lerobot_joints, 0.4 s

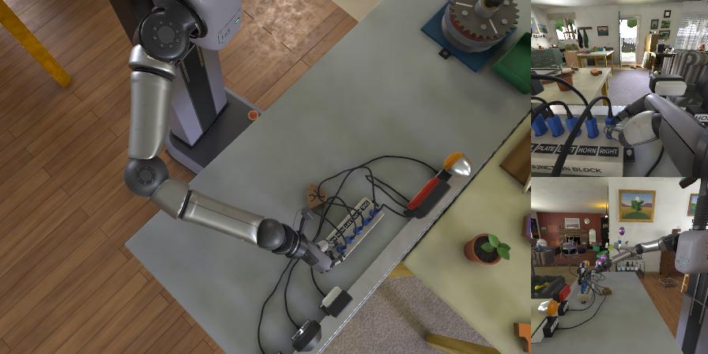R joints 59 63 102 81 -105 -11 65, 629 -260 921, 39 67 -63, 88 -46 5, 1, tips 18 29 104, 14 49 106, 6 38 53, -8 36 47. Torso joints 811. Base. Camera 525 -453 1937, -14 23 -96, 82 57 1
{"j1.pos": 59.0, "j2.pos": 63.3, "j3.pos": 102.2, "j4.pos": 80.7, "j5.pos": -104.9, "j6.pos": -10.8, "j7.pos": 65.3, "grip.pos": 2, "thumb_x.pos": 17.5, "thumb_y.pos": 29.5, "thumb_z.pos": 104.0, "index_x.pos": 14.1, "index_y.pos": 49.2, "index_z.pos": 106.2, "middle_x.pos": 5.7, "middle_y.pos": 37.6, "middle_z.pos": 52.9, "ring_x.pos": -8.2, "ring_y.pos": 35.8, "ring_z.pos": 46.9, "t1.pos": 811.1, "forward.pos": 0.0, "left.pos": 0.0, "turn_left.pos": 0.0}

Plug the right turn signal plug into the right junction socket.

{"j1.pos": 58.3, "j2.pos": 62.0, "j3.pos": 100.7, "j4.pos": 78.9, "j5.pos": -103.5, "j6.pos": -10.1, "j7.pos": 63.5, "grip.pos": 0, "thumb_x.pos": 16.3, "thumb_y.pos": 56.7, "thumb_z.pos": 91.1, "index_x.pos": 19.3, "index_y.pos": 17.9, "index_z.pos": 89.5, "middle_x.pos": 5.7, "middle_y.pos": 37.6, "middle_z.pos": 52.8, "ring_x.pos": -8.2, "ring_y.pos": 35.8, "ring_z.pos": 46.9, "t1.pos": 810.4, "forward.pos": -0.1, "left.pos": 0.1, "turn_left.pos": 0.0}
